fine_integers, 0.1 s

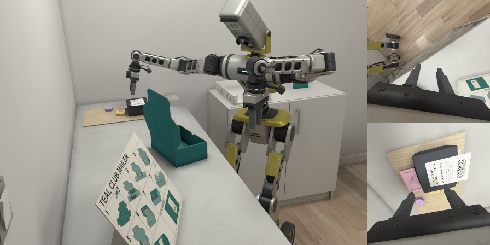R 101 -733 934, 16 -14 -98, 71 71 1, 72. L 527 195 1037, 0 0 -100, 100 -6 0, 40. Base. Camera 1691 635 1534, -78 -50 -37, -52 85 -5
10123,-73267,93352,11292,27175,-983,7227,52745,19453,103677,22817,21577,56,3980,0,0,0

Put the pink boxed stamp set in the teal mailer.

6851,-78202,92048,11309,27168,-1189,7227,52754,19449,103663,22805,21600,58,3980,1,0,5
